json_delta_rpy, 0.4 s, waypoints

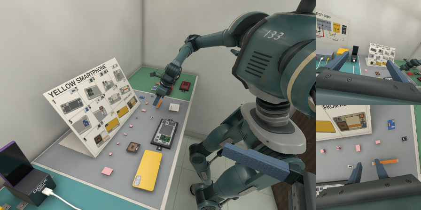R 430 -201 62, 34 -5 -94, -18 -98 -1, 38. L 334 427 369, 86 -50 -7, -50 -86 5, 110. Base. Camera 412 519 546, 1 -82 -58, -100 -5 6

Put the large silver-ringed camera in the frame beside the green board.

{"right": {"position": {"x": 34.0, "y": -147.1, "z": -14.0}, "rotation": {"roll": -0.3, "pitch": -0.1, "yaw": 2.6}}, "left": {"position": {"x": 0.1, "y": 0.1, "z": -0.2}}, "base": {"forward": -0.2, "left": -0.2, "turn_left": 0.0}}
